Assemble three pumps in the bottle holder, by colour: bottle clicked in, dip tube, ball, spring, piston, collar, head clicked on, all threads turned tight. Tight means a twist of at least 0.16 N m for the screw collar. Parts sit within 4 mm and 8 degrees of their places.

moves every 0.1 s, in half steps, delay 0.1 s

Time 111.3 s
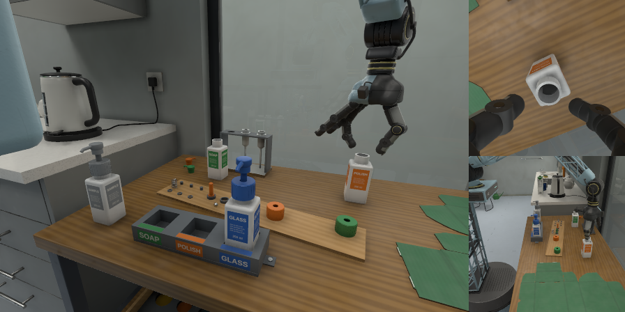C519 R590545403500600500436500577052t500462675i530625657m500536678r470624658e520408340

hold
R494520499
R490538497e494516513
R490542497e498520512
R496530499
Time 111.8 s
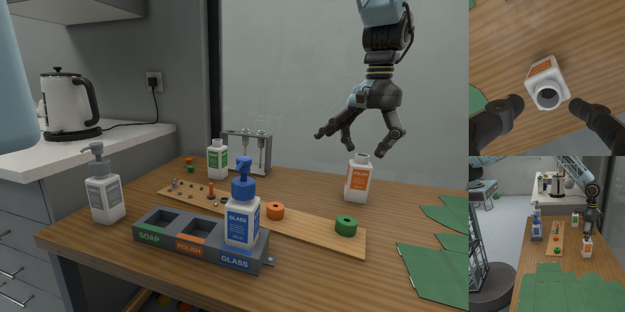C519 R589548403500600500436500577052t500462675i530625657m500536678r470624658e520409341

hold
hold
hold
R500500500
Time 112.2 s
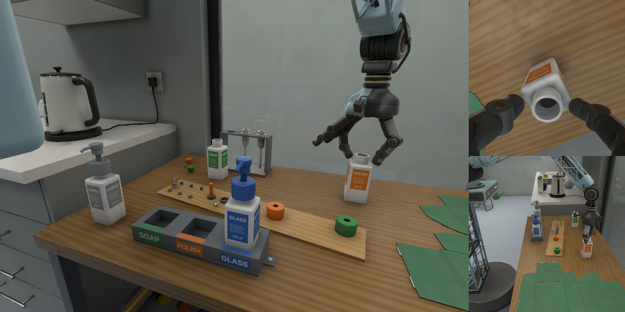C519 R589552402500600500436500577052t500461675i530625657m500536678r470624658e520411342

hold
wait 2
R498502500t500501500m500499500
Rt500504500m500496500
hold
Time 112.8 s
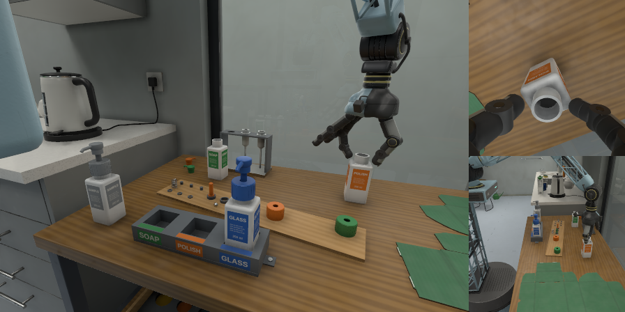C519 R589552402500600500436500577051t500462675i530625657m500536678r470624658e520411342

Rt500504500m500496500
Rt500504500m500496500
Rt500504500m500496500
Rt500504500m500496500
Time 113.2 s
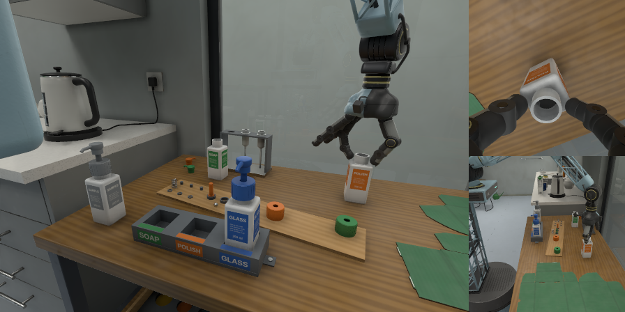C519 R589553403500600500436500577042t500466675i530625657m500531678r470624658e520411342

Rt500504500m500496500
Rt500504500m500496500
R498496500t500504500m500496500
R494474497t500502500m500496499
